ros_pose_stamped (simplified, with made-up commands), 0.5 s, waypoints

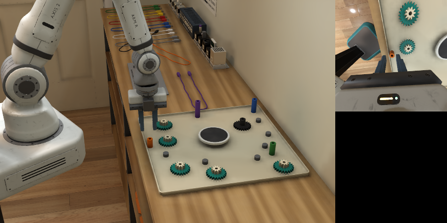R 380 -113 76, 1 0 -100, 85 -53 0, 28. Base. Camera -367 -1116 837, 55 67 -49, 77 -64 -1
pose: {position: {x: 0.3797, y: -0.1125, z: 0.0762}, orientation: {x: -0.874, y: -0.486, z: -0.004, w: 0.000}}
gripper: {position: 0.0276}
base: {forward: 0.0000, left: 0.0000, turn_left: 0.000}

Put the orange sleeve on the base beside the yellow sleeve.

pose: {position: {x: 0.3776, y: -0.1219, z: 0.0304}, orientation: {x: -0.874, y: -0.486, z: -0.001, w: -0.002}}
